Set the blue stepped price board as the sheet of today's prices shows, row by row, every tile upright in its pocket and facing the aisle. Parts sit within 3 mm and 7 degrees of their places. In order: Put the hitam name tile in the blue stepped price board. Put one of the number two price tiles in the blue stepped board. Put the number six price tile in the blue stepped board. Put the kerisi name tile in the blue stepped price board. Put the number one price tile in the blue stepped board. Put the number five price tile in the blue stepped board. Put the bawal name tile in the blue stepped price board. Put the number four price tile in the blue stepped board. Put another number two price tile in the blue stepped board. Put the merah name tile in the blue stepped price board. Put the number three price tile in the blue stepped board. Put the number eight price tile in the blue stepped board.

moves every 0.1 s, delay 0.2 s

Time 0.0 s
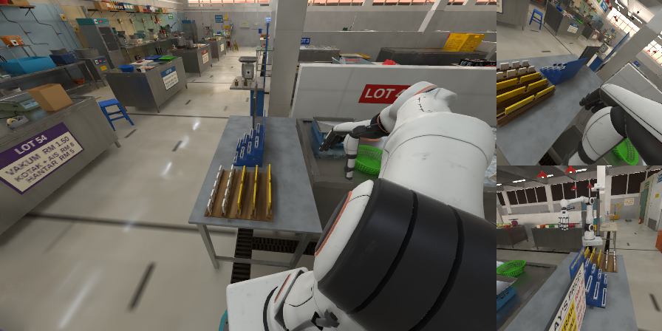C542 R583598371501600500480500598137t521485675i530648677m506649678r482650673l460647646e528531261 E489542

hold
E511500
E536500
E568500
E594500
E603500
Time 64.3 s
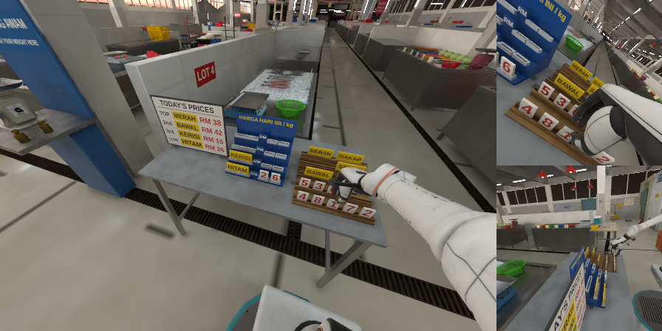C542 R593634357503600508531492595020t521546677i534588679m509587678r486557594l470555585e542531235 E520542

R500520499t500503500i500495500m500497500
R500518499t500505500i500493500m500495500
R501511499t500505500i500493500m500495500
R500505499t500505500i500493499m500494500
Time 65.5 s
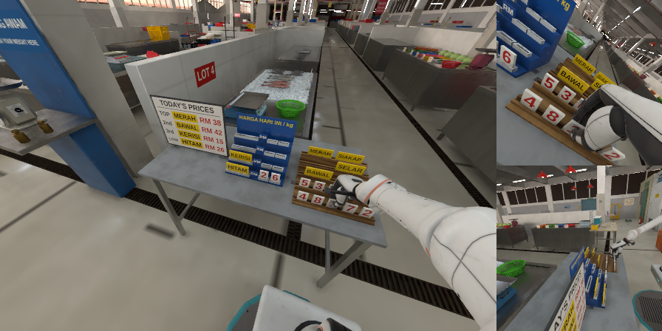C542 R593644356503600508532492594004t521553677i534578678m509579678r486557592l470555583e544531239 E520542

R494458506r500501496
R488458514501500499500t502512497r500501496l500501497
R481464522502500499500r500501496l500501497
R472474530503500499500
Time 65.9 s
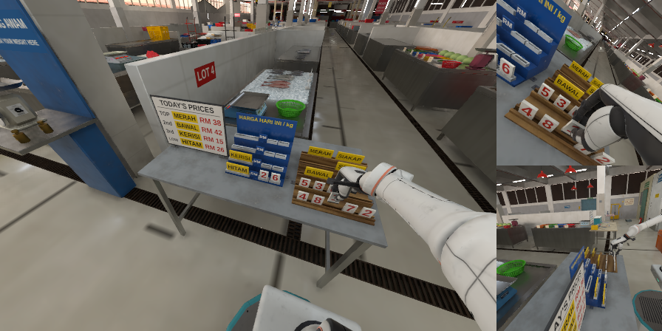C542 R592632358503600508532491594003t521554676i534577678m510579678r486557587l470557578e542531234 E520542

R465481535504500499500r500501496l500501497
R460489536505500499500
R458494533505499499500
R456498531505499499500r499502499l500501499
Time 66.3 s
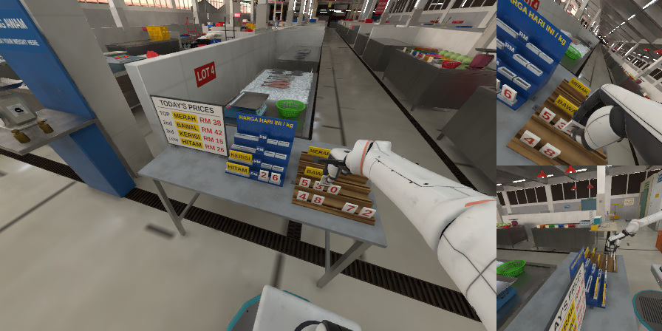C542 R581619370506599512532487594004t521554677i534577678m510579678r486558582l470558574e544531235 E520542

R454501530505500499500
R453503528505500500500
R454505526505499500500r500502499
R454505526505499499500
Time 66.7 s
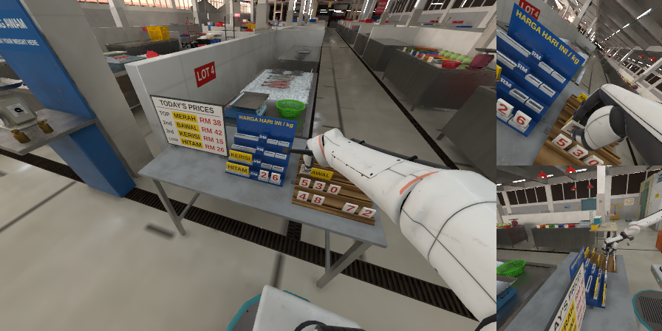C542 R563618385509598518532480593004t521554677i534577678m510579678r486560580l469559572e547530243 E520542

R454506525504500499500
R455506526504500500500
R458506525505499500500
R465507521504499500500
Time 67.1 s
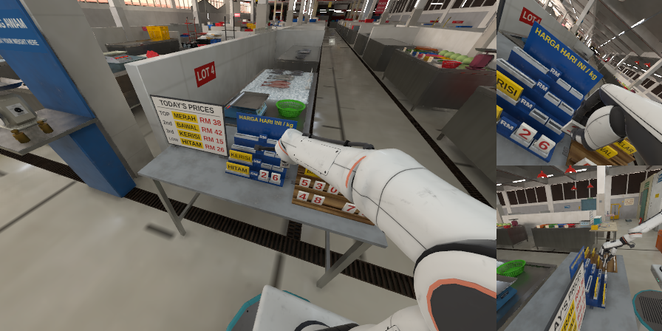C542 R543620397511597524532474591004t521554677i534577678m510579678r486561579l469559572e545531254 E520542

R474507517503500500500
R484507512503500500500
R493506506
R499503502
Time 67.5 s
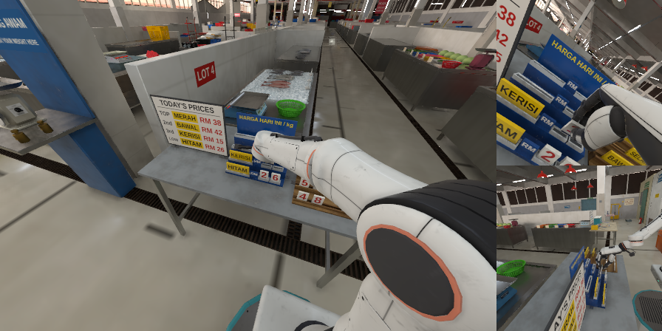C542 R527623407512595528531469590004t521554677i534577678m510579678r486561579l469559572e541533266 E520542

R501501500
R501500499
R501500499
hold
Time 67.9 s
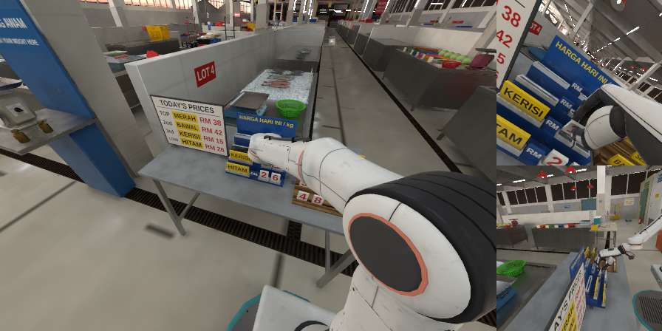C542 R525625409512595530531468590004t521554677i534577678m510579678r486561579l469559572e540534268 E520542

hold
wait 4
R501498499
hold
hold
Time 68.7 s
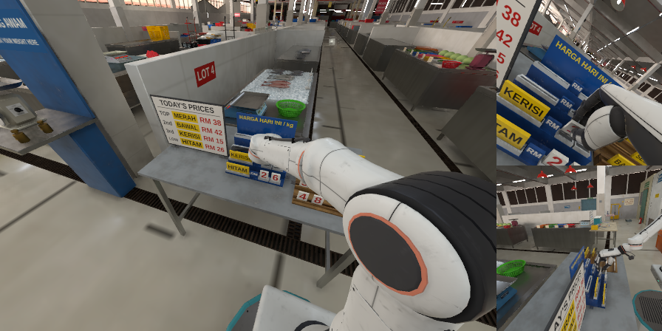C542 R525626409512595530531468590004t521554677i534577678m510579678r486561579l469559572e540534268 E520542

hold
R501500498
R501502496500502501500
R501503496
R500504498500501501500
R500504499
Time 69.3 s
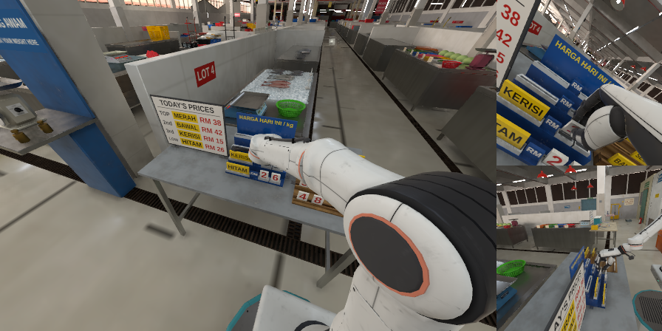C542 R525626409511595530532468589004t521554677i534577678m510579678r486561579l469559572e540534268 E520542

R501505499
R501504499
R501504499
R501503500
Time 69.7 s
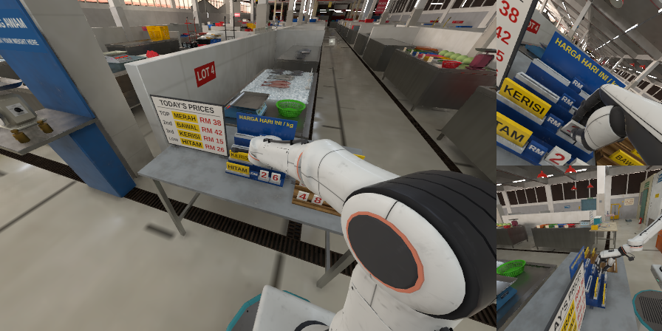C542 R525628409511595530533468589004t521554677i534577678m510579678r486561579l469559572e539534269 E520542

R502502502
R502501503
R502502504
R502502504
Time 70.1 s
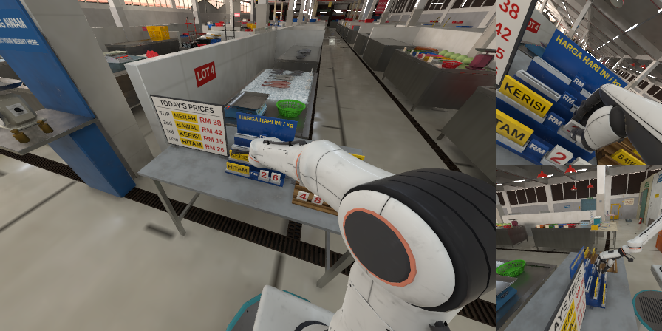C542 R526630409511595530533468589004t521553677i534577678m510579678r486561579l469559572e539535270 E520542

R503502504
R502501503
hold
hold
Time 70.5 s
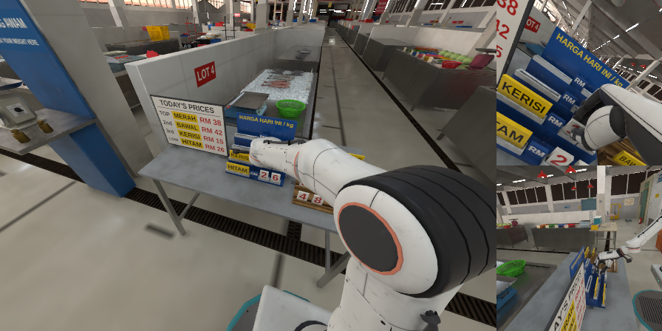C542 R526631411511595529533469589004t521554677i534578679m510579678r486561579l469559572e539535272 E520542

Rt501506498i499496499m499497499
R501499500t501500500i500499500m500499500
Rt500499500i500501500m500501500
Rt500499500i500502500m500502500
Rt500499500i500503500m500503500
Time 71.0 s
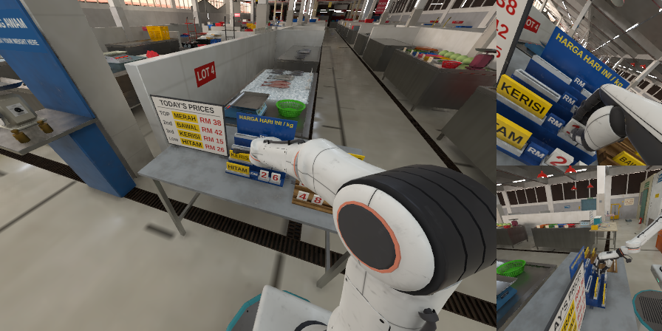C542 R526631411511595529533469589005t521552677i535578679m509579679r486561579l469559572e539535272 E520542

R501498500t500498500i500503500m500505500
R501492499t500495499i500506499m500508500r500497504l501498504
R502486497m500510500r500496505l500498504
R507483492499500500500t500498500i499503500m500506501r500497509l501497508
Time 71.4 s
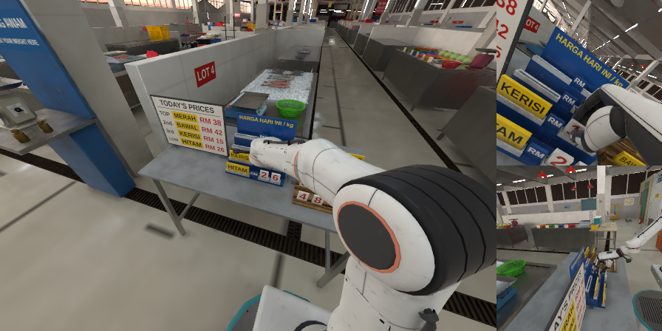C542 R526631411511595530533468589010t521549677i534582679m509579677r486561580l469559572e539535272 E520542

R515483487498500501500t500501500m500500501r500499507l500499505
R528487481496499502500m500498500r500499505l501500505
R539494476494499502500t500499500i500501500m500499500r500500503l501500502
R545500474493499502500r500500503l501500502
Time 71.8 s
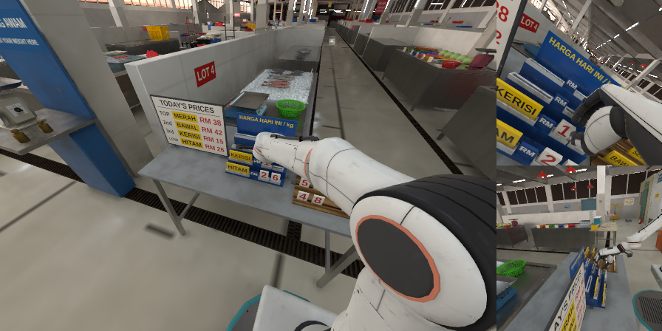C542 R531624407510596528533470590018t521547676i534586678m509587678r486557589l469556580e541534267 E520542

R547502474493499502500m500501500r500500503l500500502
R547502474493499502500l500500502
R547503474493500502500l500499502
R543504476493500501500l501499501
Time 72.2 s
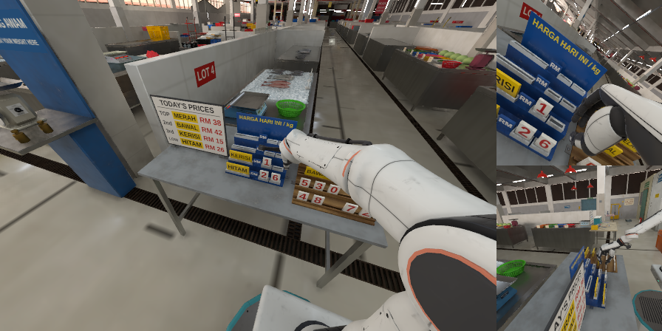C542 R550625396507598518532481593020t521546676i534587678m509587678r486557593l469556583e546531257 E520542

R539505479494500501500
R527508485496500501500
R516510491497500500500
R506510496
